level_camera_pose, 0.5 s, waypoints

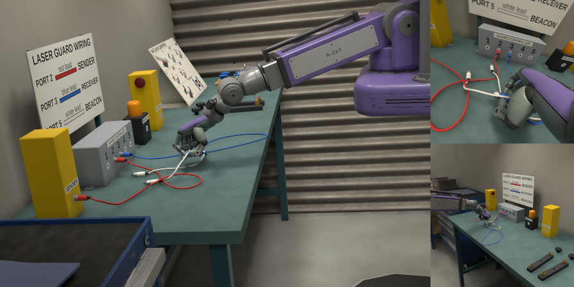R -132 490 1484, -18 92 -36, -89 0 46, 0, tips 17 37 104, 19 61 104, 7 32 71, -8 28 65, -17 31 56. Base. Camera 527, -3 29 96, 99 11 0
R467622621482592464411500546000t500500500i500500500m500500500r500500500l500500500 B500500500

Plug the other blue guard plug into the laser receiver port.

R464616651469590469429500570000t501508496i501492496m500500499r500500499l500500501
